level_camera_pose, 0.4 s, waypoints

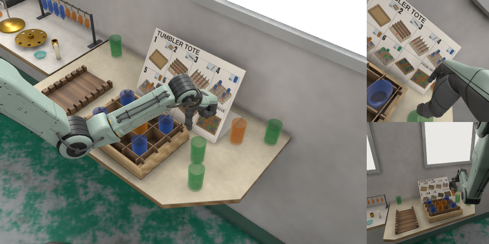R 86 1011 1002, -1 100 0, 64 1 77, 47, tips 19 11 148, 19 101 150, 8 52 90, -14 49 79. Base. Camera 1160, 3 72 70, 100 -3 0
R522753500499600500564501577047t500500500i500500500m500500500r500500500 B500500500

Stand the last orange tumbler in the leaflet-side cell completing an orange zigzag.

R553753507500600500592500538047m500500499
